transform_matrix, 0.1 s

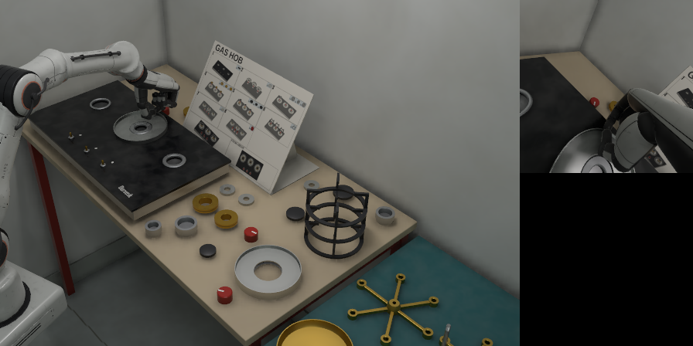R 806 75 58, -2 1 -100, 99 -11 -2, 0, tips 24 58 153, 27 75 155, 9 64 89, -14 61 80, -31 60 72. Base. Camera -559 -1076 1187, 69 39 -61, 50 -87 0
matrix: 0.111 0.994 -0.021 0.806 0.994 -0.111 0.006 0.075 0.004 -0.022 -1.000 0.058; gripper: 0.000; thumb: 0.024 0.058 0.153; index: 0.027 0.075 0.155; middle: 0.009 0.064 0.089; ring: -0.014 0.061 0.080; little: -0.031 0.060 0.072
base: 0.000 0.000 0.000

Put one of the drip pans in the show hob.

matrix: 0.111 0.994 -0.021 0.805 0.994 -0.111 0.006 0.075 0.004 -0.021 -1.000 0.056; thumb: 0.025 0.062 0.151; index: 0.028 0.070 0.154; middle: 0.009 0.063 0.089; ring: -0.014 0.062 0.079; little: -0.031 0.059 0.072
